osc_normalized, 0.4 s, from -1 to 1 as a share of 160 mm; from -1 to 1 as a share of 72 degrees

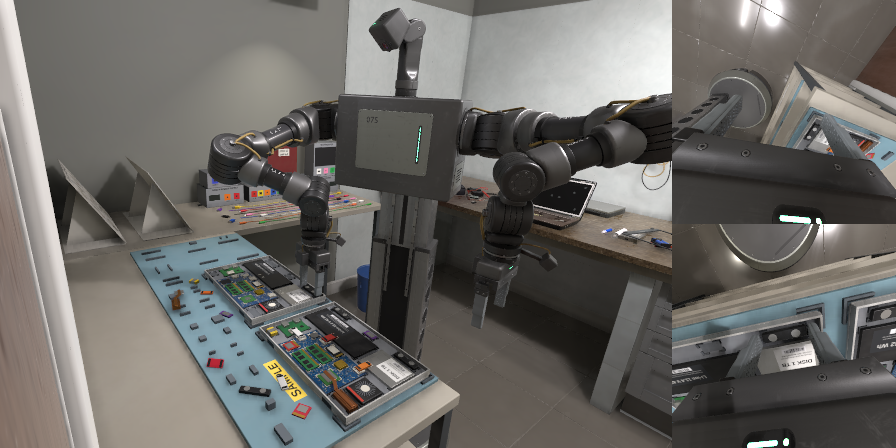R 314 -143 42, 3 -2 -100, 43 90 0, 65. L 397 338 158, 0 0 -100, 97 -26 0, 110. Base. Camera 1182 363 570, -85 -42 -32, -46 89 5

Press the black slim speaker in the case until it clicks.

[0.000, 0.000, 0.009, 0.000, 0.000, 0.000, 0.17, 0.000, 0.000, 0.000, 0.000, 0.000, 0.000, -1.00, 0.000, 0.000, 0.000]
